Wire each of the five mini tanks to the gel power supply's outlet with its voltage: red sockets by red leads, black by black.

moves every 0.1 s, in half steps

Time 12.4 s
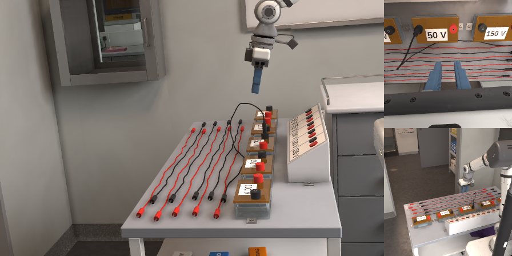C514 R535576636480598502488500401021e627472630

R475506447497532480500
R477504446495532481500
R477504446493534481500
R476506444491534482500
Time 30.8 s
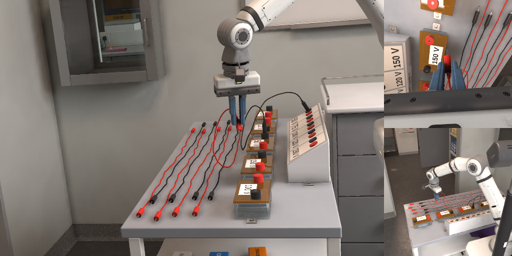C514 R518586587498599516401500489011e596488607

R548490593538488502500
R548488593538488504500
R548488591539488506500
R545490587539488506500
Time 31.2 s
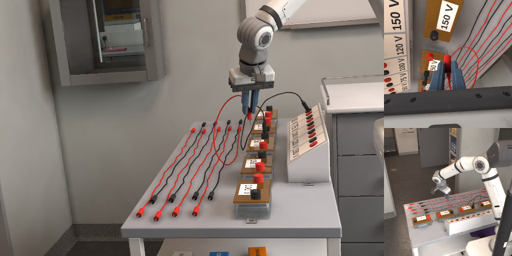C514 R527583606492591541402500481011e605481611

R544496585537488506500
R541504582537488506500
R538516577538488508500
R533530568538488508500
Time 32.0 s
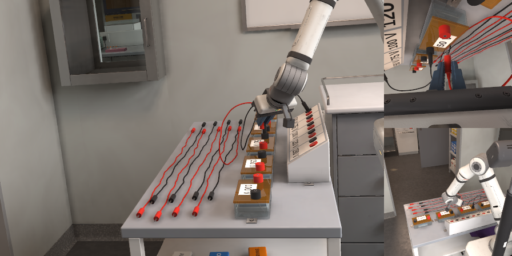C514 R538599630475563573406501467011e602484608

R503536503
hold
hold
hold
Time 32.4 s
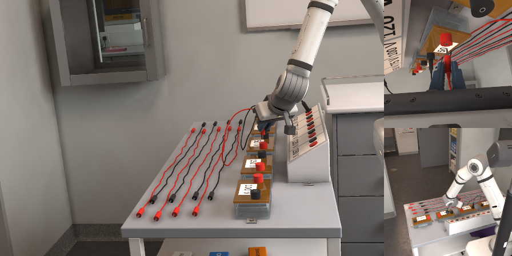C514 R538602630475563573406501467011e599486607

hold
hold
R500506500
R500514500
R500520500
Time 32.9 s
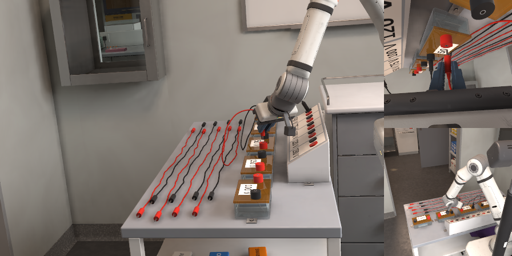C514 R538603630475564573406501467011e598487606

R500520500
R500518500
R500518500
R500518500
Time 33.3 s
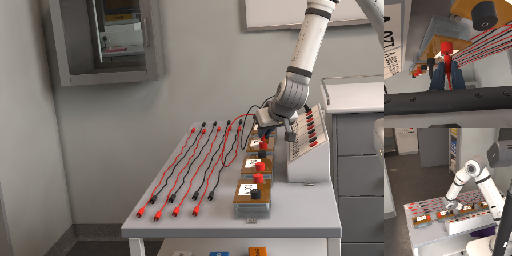C514 R538607630475563573406501467011e595489605

R500518500
R498522501
R498522501
hold
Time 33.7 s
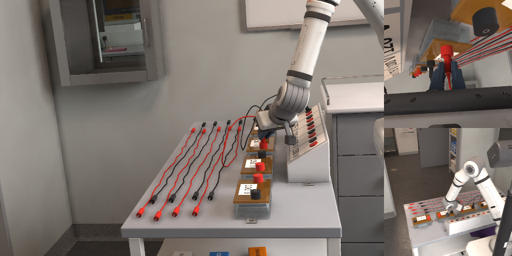C514 R538609630474562574406500467011e594490604

hold
R501510502
R501504502496500499510
R501502502
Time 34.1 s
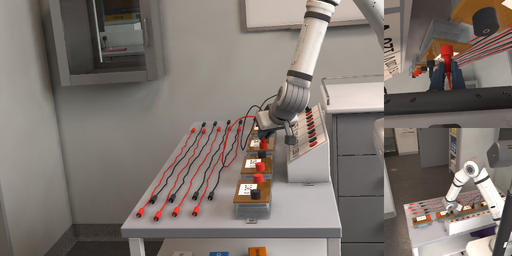C514 R538609630474562574406500467011e594490604

hold
hold
hold
R499498498
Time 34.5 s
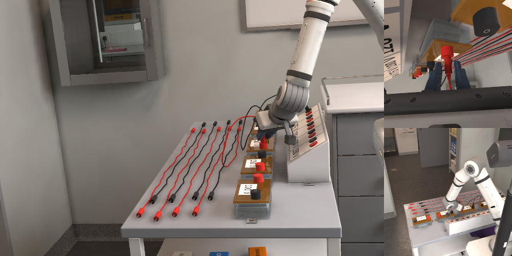C514 R538609631474563573406500467021e595490605

hold
hold
hold
R505480486499498498500
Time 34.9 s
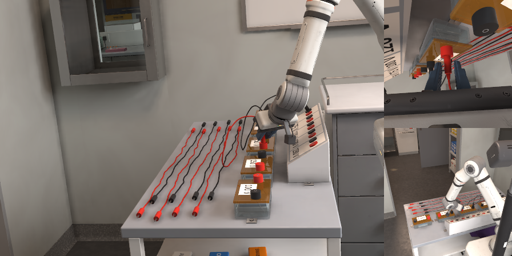C514 R538609630474563573406500467021e595490605

R508458475498496499500
R510434475491486496500
R506424484484476494500
R501426498479470491500
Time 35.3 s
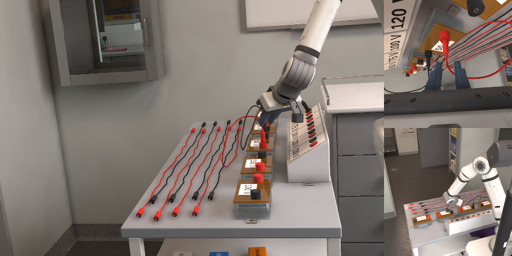C514 R540595626468570564411500455021e607481609

R497434505480468489500
R494444510480468489500
R494450516482470486500
R496456522482470486500
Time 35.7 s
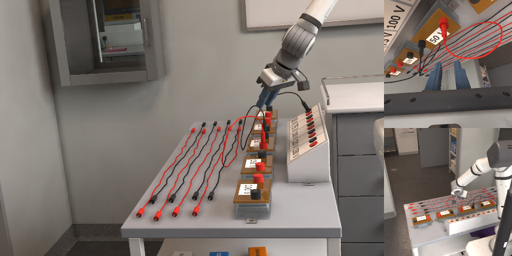C514 R539584628463581546423501437021e624473620

R494462524483468484500
R496470530483468484500
R495476535485468483500
R494482539487468483500
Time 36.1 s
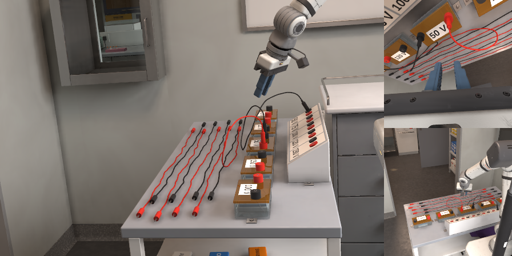C514 R538578635465590527439500421021e633471626

R495486541486466481500
R496490545488466480500
R496494547490466480500
R497500549492468477500
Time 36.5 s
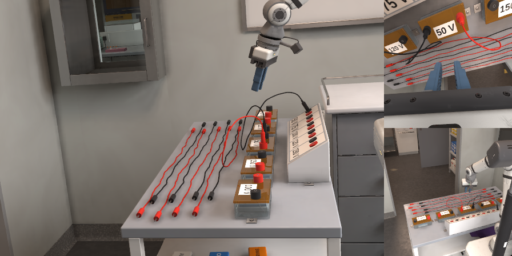C514 R537576644474596512459500409021e632471629

R496502553492468477500
R495504557492468477500
R497506559494468479500
R497506557496468478500
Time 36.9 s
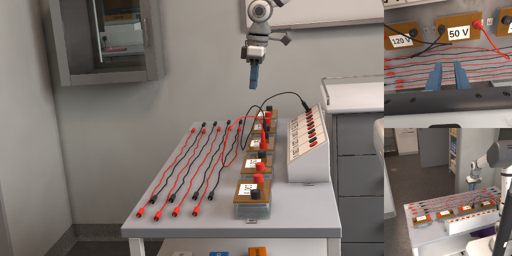C514 R536577656488599502481500402021e623473634

R497506557498468478500
R496506561498468476500
R498506561499468475500
R498504561502468477500
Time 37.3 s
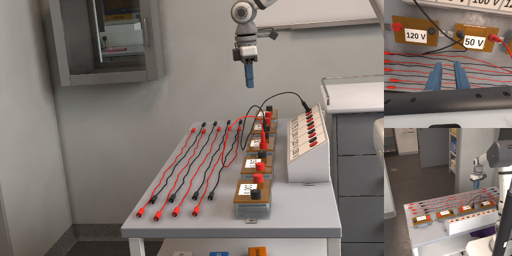C514 R535578668505600500504499400021e613477641

R498504561502468479500
R497504563504468478500
R497504563504468478500
R497504563506468478500
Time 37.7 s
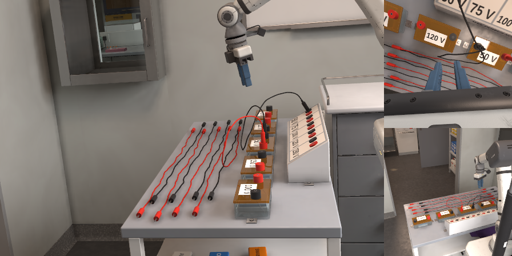C514 R534579681520598505527499404021e603483646

R497504565508470477500
R495506564509470479500
R494506562509468479500
R495508559511468480500
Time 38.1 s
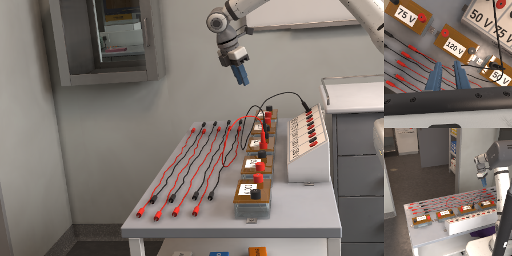C514 R533580694533593517548499412021e594489651

R495512559513468480500
R495516557514468482500
R494520555514468482500
R495522551516468483500
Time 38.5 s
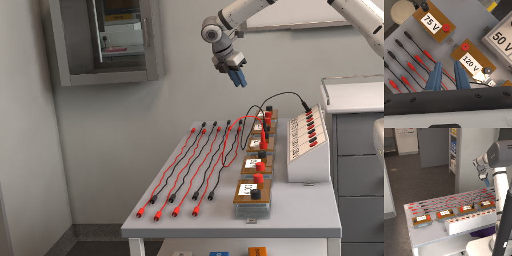C514 R531583706539586533567499426021e588495654

R495526549516468483500
R496532545519468485500
R495538541519468486500
R494542537519468486500
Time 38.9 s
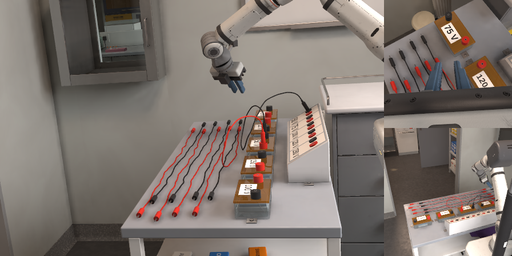C514 R530590715538576553582499443021e584499655

R494548533520468488500
R494554531520468490500
R494558531520468490500
R493568529520470490500
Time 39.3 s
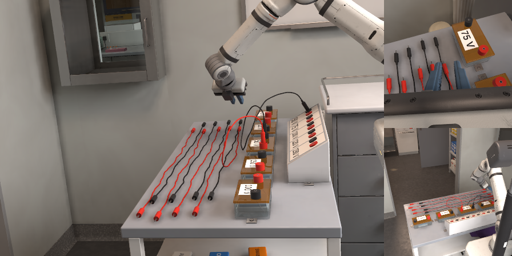C514 R529602722529564571593499463021e580504655

R493578527521472492500
R495574518514480496500
R496562509508488498500
R499534502
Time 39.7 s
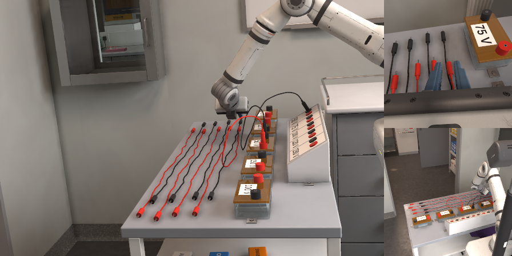C514 R528616725521557579597499475021e573512657

hold
hold
hold
hold
hold
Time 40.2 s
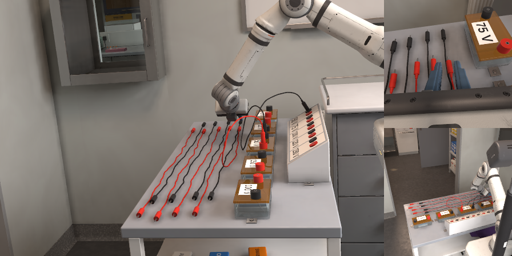C514 R527617725521557579597499475021e573513657

R506512513501498502500
R508526523
R511538524498498501500
R507540517498498501500
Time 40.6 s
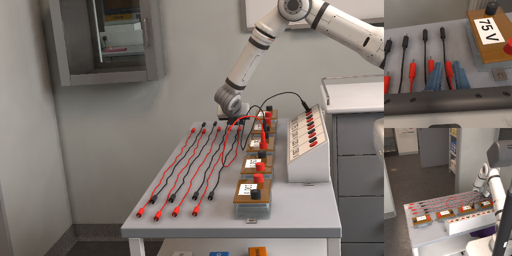C514 R529623729520558579597499476021e572516660

R504534507
R501524502
R500512500
hold
